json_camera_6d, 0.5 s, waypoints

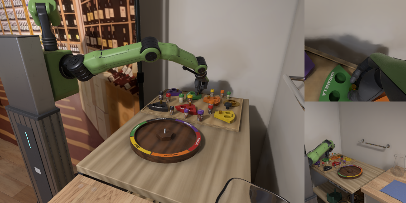R 277 -56 1160, -9 88 46, 59 -33 74, 16, tips 15 32 125, 24 63 126, 6 63 126, -10 40 66. Base. Camera 444, -2 -92 -38
{"arm": {"position": [0.277, -0.056, 1.160], "rotation": [-0.803, -0.337, 0.491, 0.589, -0.327, 0.739], "gripper": 0.016, "thumb": [0.015, 0.032, 0.125], "index": [0.024, 0.063, 0.126], "middle": [0.006, 0.063, 0.126], "ring": [-0.010, 0.040, 0.066]}, "base": [0.000, 0.000, 0.000]}

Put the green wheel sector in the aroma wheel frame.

{"arm": {"position": [0.277, -0.056, 1.160], "rotation": [-0.804, -0.337, 0.491, 0.589, -0.327, 0.739], "gripper": 0.000, "thumb": [0.015, 0.039, 0.124], "index": [0.024, 0.056, 0.126], "middle": [0.006, 0.053, 0.125], "ring": [-0.010, 0.040, 0.066]}, "base": [0.000, 0.000, 0.000]}
